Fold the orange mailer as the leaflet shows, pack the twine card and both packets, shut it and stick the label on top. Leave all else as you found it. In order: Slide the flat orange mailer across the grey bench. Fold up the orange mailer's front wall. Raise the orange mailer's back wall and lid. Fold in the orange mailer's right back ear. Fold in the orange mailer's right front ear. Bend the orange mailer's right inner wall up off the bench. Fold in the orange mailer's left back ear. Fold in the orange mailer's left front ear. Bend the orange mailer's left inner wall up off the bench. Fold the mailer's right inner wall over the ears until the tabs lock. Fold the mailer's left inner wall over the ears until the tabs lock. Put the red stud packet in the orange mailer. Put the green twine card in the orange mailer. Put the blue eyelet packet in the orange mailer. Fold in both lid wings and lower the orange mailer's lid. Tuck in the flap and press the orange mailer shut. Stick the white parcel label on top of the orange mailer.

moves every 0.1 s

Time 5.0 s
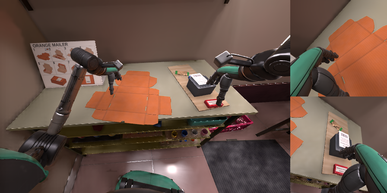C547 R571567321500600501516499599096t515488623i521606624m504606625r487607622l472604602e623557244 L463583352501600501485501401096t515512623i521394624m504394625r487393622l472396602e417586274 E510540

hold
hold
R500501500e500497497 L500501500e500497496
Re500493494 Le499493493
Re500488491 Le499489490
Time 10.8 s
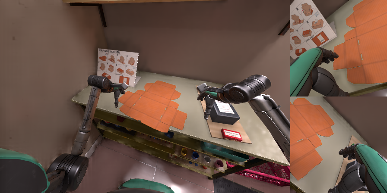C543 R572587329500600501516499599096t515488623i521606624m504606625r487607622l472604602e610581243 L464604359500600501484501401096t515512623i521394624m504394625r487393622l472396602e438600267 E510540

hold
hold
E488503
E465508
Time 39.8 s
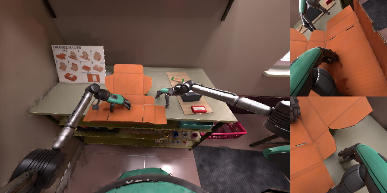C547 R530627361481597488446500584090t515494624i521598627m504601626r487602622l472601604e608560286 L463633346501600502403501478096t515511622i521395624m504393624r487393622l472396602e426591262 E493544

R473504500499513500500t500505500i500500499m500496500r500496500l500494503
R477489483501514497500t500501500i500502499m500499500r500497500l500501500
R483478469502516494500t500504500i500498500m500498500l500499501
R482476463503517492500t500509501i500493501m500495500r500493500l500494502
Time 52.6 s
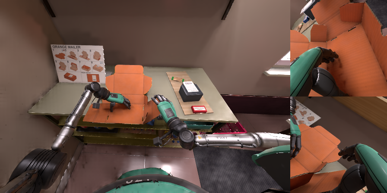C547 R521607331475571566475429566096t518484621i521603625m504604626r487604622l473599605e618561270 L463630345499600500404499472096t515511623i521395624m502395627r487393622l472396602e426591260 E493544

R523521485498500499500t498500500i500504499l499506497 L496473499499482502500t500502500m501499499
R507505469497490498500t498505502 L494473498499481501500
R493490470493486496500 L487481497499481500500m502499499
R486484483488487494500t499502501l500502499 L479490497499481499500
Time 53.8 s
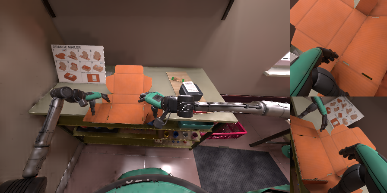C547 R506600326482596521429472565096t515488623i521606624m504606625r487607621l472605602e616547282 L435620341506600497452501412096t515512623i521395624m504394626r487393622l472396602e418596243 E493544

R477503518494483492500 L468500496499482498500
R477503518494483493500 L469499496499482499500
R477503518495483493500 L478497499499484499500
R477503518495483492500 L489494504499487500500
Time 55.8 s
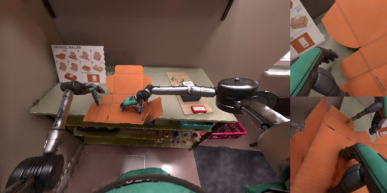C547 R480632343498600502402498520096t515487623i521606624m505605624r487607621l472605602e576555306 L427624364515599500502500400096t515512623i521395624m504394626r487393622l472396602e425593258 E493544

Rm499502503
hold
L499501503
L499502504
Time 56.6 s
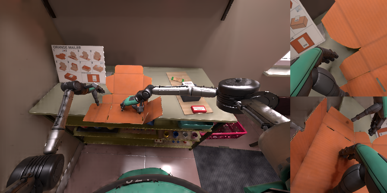C547 R480631343497600502402496520096t515487623i521606624m504605626r487607621l472605602e576555306 L426624365515599500502500400096t515512623i521395624m504394626r487393622l472396602e425593259 E493544

L500504502t500497501i500508502m500503500r500503500l500502501
L506516501t500492502i500510502m500509500r500509500l501506503
L511523495500499500500t500489501m500511500r500511500l501508504
Rm498504501 L507505480500500502500t500494501i500505500m500504500r500505500
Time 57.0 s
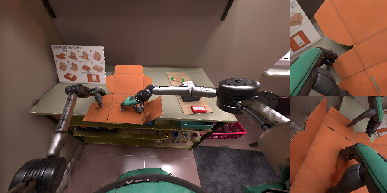C547 R480631343497600502402496520096t515488623i521606624m504605626r487607621l472605602e576555306 L430629362515599501503500400084t515503625i521404626m504403625r488403622l473402606e426594257 E493544

Rm498505501 L500481466500501504500t500497500m500504500r500504500l500501500
L504475459499502505500t500499500i500501500m500501500r500505500l500502501e496511467
L513482461499502506500t500489501i500505501m500504500l500503501e501511470
Rm498505500 L523490471499502506500t500479502i500510502m500505500
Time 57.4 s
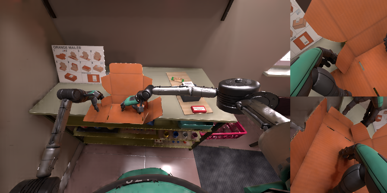C547 R480632343497600502402496520096t515488623i521606624m504606626r487607621l472605602e576555306 L433620347507600501501501400076t515497625i521406626m504405626r488408622l473405607e425599244 E493544

L528497480499502506500t500478501i500512502m500505500l500502501
Rm498505500 L530502490499502505500t500486499i500510500m500505500r500497500l499498500
L530506497499502504500t500516498i500494498m500497500l500499500
Rm498505501 L527509502i501489498l500499500
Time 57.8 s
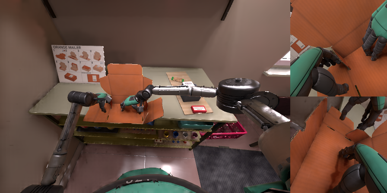C547 R480632343497600502402497520096t515488623i521606624m504606625r487607621l472605602e576555306 L446620342500600501498501400064t515489626i520411626m504408626r488405622l472405607e429601240 E493544

L517509503499500501500i501488498
L492508495i501493499
Rt501502501 L467505487
Rm498505501 L452498488500498500500
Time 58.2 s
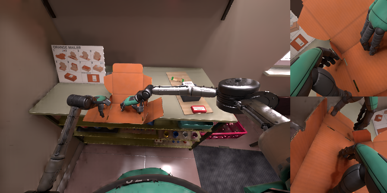C547 R480632343497600502402497520096t515488623i521606624m504606625r487607621l472605602e576555306 L440622338500600500499500400082t515501625i521401625m504406626r488405622l473406607e428602237 E493544

L449491493500497500500i500502501
Rm498506501 L450489494499495500500i500504501
L456491489499494500500i500504501
L472500475500493500500
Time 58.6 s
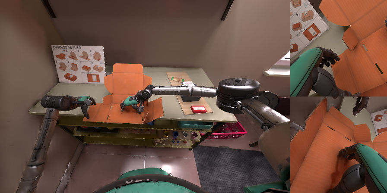C547 R480632343497600502402497520096t515488623i521606624m504606625r487607621l472605602e576555306 L422618334500600500506500400081t515501625i521405626m504406625r488405622l473406607e420600232 E493544

L490511466500493500500
L512523477499495500500
L525527499
L522514522
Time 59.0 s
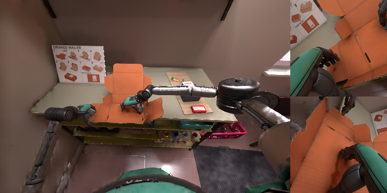C546 R480632343497600502402497520096t515488623i521606624m504606625r487607621l472605602e576555307 L428626327500600500512500401081t515501625i521405626m504406625r488405622l473406607e424601222 E493544

Rt501501500 L511497535
L509490538
Rt501501500 L516493534t501499500
L524496527500503500500
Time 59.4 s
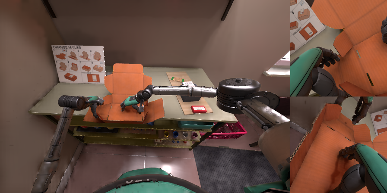C547 R480632343497600502402497520096t515488623i521606624m504606625r487607621l472605602e576555306 L433622340500600500511500401081t514502624i521405626m504405625r488405622l473406607e426601235 E493544

L531499522500506500500
Rm498506500 L536503514500509499500
L537506507500510499500t502498500
Rt501502501 L533509499500507500500
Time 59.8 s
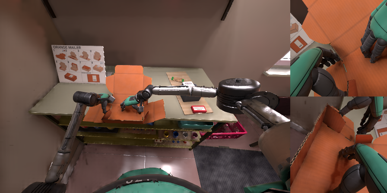C547 R480632343497600502402497520096t515488623i521606624m504606625r487607621l472605602e576555306 L448623344500600500499500400080t514501624i521405626m504405625r488405622l473406607e430601241 E493544

L522509495
Rt501503501 L497506498501500500500i500501499
Rm498506501 L473501502503499499500
Rt502503501m498506501 L459497500507498499500
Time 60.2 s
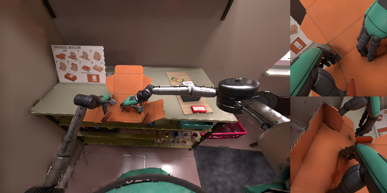C547 R480632343497600502402497520096t515488623i521606624m504607625r487607621l472605602e576555306 L445624343500600503499503400078t516499624i521407625m504405625r488405622l473406607e430602239 E493544

Rt502504501 L458495494510497500500t500501500i500499500
L459494490513497500500
L463494490512497500500t499501500
Rt501504501 L477497494508498500500
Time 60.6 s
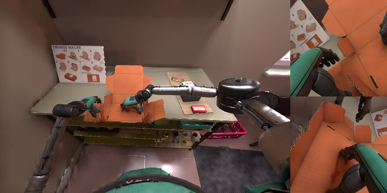C547 R480632343497600502402497520096t515489623i521606624m504607625r487607621l472605602e576555307 L430621339500598520503520402080t515500624i521406625m504405625r488405622l473406607e423601226 E493544

Rt501504501 L491500500
hold
Rt501504500
hold
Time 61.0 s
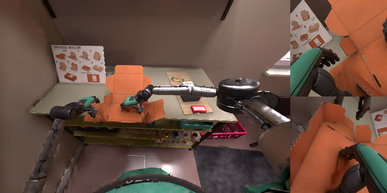C547 R480632343497600502402497520096t515488622i521606624m504607625r487607621l472605602e576555306 L429621339499598521503521402080t515500624i521406625m504405625r488405622l473406607e423601224 E493544

Rm497505501
Rt501504501 L498503502
L498504502
hold
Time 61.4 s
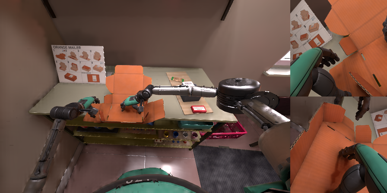C547 R480632343497600502402497520096t515488622i521606624m504607625r487607621l472605602e576555306 L429621338499598521503521402080t515500624i521406625m504405625r488405622l473406607e423601224 E493544

hold
Rm497504501 L498502503
hold
hold
hold
Rm498504501
hold
hold
hold
hold
hold
hold
Rm498503501
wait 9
Rm498502501 L494503497503506499500t500496500i500505500m500502500r500503500l500503501
L489504492506513497500t500491500i500510500m500508500r500508500l500509502
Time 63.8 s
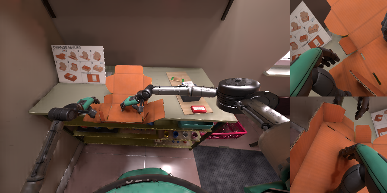C547 R480632343497600502402497520096t515488622i521606624m504607625r487607621l472605602e576555306 L428621337501597524498524403076t515499624i521408625m504406625r488406622l473409608e422601222 E493544

L486504489508516496500t500487500i500514500m500512500r500512500l500512501
L486504489508516496500t500488500i500507500m500512500r500512500l499503500
L487504489508517496500t500496500i500506500m500505500r500505500
L488504489508517496500t500497500i500503500m500505500r500505500l499501499
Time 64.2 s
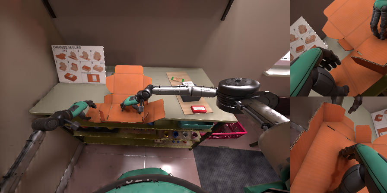C547 R480632343497600502402497520096t515488622i521606624m504607625r487607621l472605602e576555306 L423622332512593533478535409053t515487624i521419625m504418626r488418622l472415609e410594212 E493544

L487503490508516496500i500502500m500501499
L487504490508516496500t500488499i500506500m500504499
L486503490508516496500t499500500i500500501m500501500
L487504489508516496500t500492499i500505500m500503500
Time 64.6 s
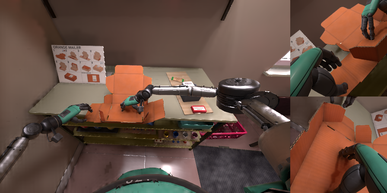C547 R480632343497600502402497520096t515488622i521606624m504607625r487607621l472605602e576555306 L418623327524589540461546420045t515482624i521423626m504421625r488421622l472419609e402586208 E493544

L487503490508517496500t500504500i500498500m500500501
L487504490509517496500
L486505491509516496500m500499500
L485508492508516495500
